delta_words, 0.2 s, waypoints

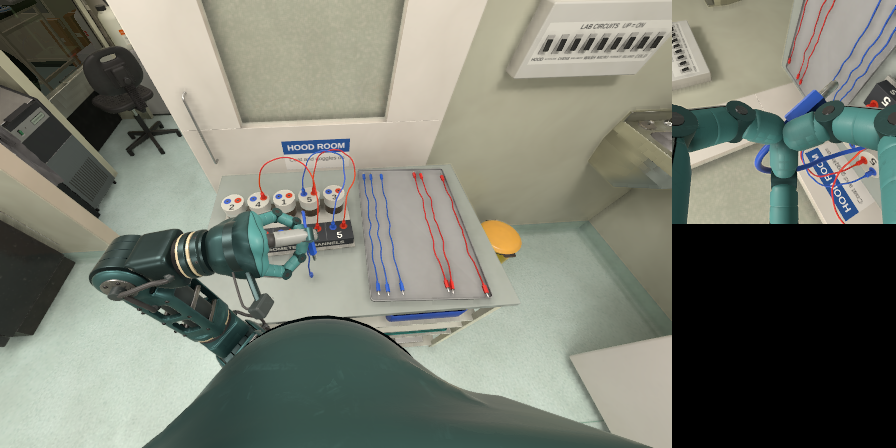R -43 354 226, 75 49 45, -63 72 27, 2, tips 0 -9 137, 8 5 131, -8 5 137. Base. Head -8 54. Camera 1650, 0 81 58, 100 0 0

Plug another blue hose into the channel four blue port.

R left 33 down 39 near 10 tipaway 4 ccw 2 tipright 2 close 2t500508494i499499499m512493491 B500500500
